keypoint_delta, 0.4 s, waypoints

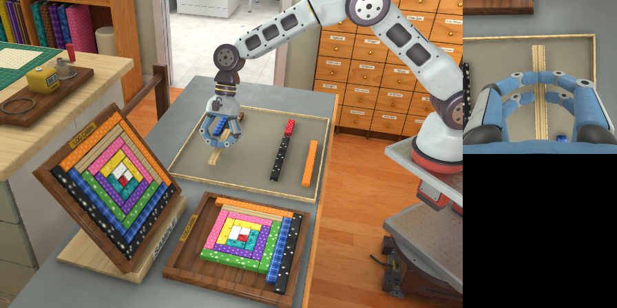R -26 702 1030, -12 90 -41, -96 0 27, 0, tips 18 -8 130, 18 4 131, -18 15 131, -18 -16 131. Base. Camera 758, 1 58 82, 100 -2 0

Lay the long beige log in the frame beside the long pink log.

R484486334498500498498500499t500501499i500496498m500497498r500504498
